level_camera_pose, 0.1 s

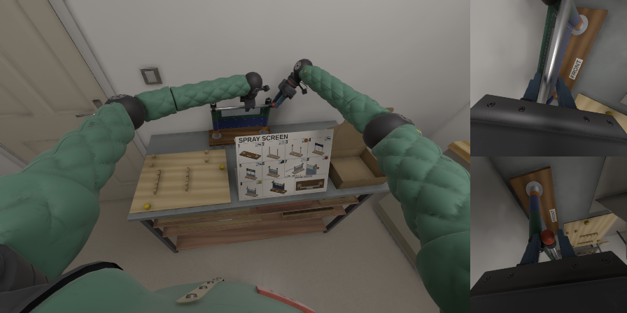R 224 537 863, -50 86 -6, 11 0 -99, 34. L 63 538 838, -5 87 49, 9 50 -86, 32. Base. Head 8 48. Camera 1599, 0 75 66, 100 0 0
R556634466450586494511500401034 L516635460495587549509550414032 B500500500 E500500

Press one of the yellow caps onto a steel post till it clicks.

R560628466450586494511500401034 L515629455497587549505549413032 E499500
